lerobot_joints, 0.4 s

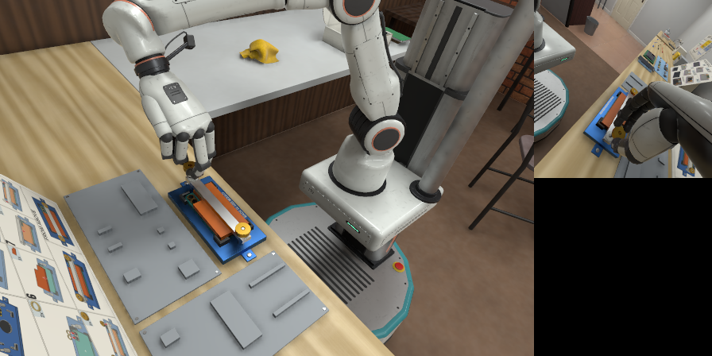R joints 28 22 85 -9 118 -167, 531 -138 90, 1 2 -100, -10 99 2, 20, tips 21 45 177, 34 86 178, 8 86 177, -15 61 80, -31 60 72. Torso joints 323. Base. Camera 837 396 616, -53 -52 -67, -77 63 12
{"j1.pos": 28.5, "j2.pos": 21.5, "j3.pos": 84.8, "j4.pos": -8.6, "j5.pos": 117.9, "j6.pos": -167.1, "grip.pos": 15, "thumb_x.pos": 21.0, "thumb_y.pos": 44.8, "thumb_z.pos": 176.9, "index_x.pos": 33.8, "index_y.pos": 86.2, "index_z.pos": 178.4, "middle_x.pos": 8.5, "middle_y.pos": 86.1, "middle_z.pos": 177.3, "ring_x.pos": -14.7, "ring_y.pos": 60.7, "ring_z.pos": 79.7, "little_x.pos": -31.2, "little_y.pos": 59.7, "little_z.pos": 72.1, "t1.pos": 323.3, "forward.pos": 0.0, "left.pos": 0.0, "turn_left.pos": 0.0}

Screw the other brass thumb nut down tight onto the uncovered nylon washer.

{"j1.pos": 28.3, "j2.pos": 21.9, "j3.pos": 84.6, "j4.pos": -10.4, "j5.pos": 119.6, "j6.pos": -169.4, "grip.pos": 4, "thumb_x.pos": 23.0, "thumb_y.pos": 60.9, "thumb_z.pos": 172.7, "index_x.pos": 32.1, "index_y.pos": 77.2, "index_z.pos": 175.5, "middle_x.pos": 8.1, "middle_y.pos": 80.5, "middle_z.pos": 175.7, "ring_x.pos": -15.0, "ring_y.pos": 61.1, "ring_z.pos": 79.5, "little_x.pos": -30.6, "little_y.pos": 59.7, "little_z.pos": 72.0, "t1.pos": 323.3, "forward.pos": -0.2, "left.pos": -0.1, "turn_left.pos": 0.0}
